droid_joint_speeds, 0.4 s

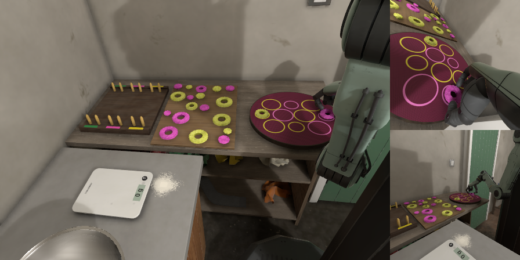R joints 117 11 110 37 -105 -59, -15 -449 35, 0 0 -100, 72 -69 0, 28, tips 21 24 130, 22 88 131, 8 54 76, -14 52 67. Torso joints 663. Base. Camera 251 389 642, 24 -72 -66, -97 -25 -8

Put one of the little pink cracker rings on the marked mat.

[0.01, -0.02, -0.04, 0.01, 0.05, -0.04, 0.89, 0.000, 0.000, 0.000, 0.000, 0.000, 0.000, 0.000, 0.000, 0.000, 0.000, 0.000, 0.000, 0.000, 0.000, 0.000, 0.000]
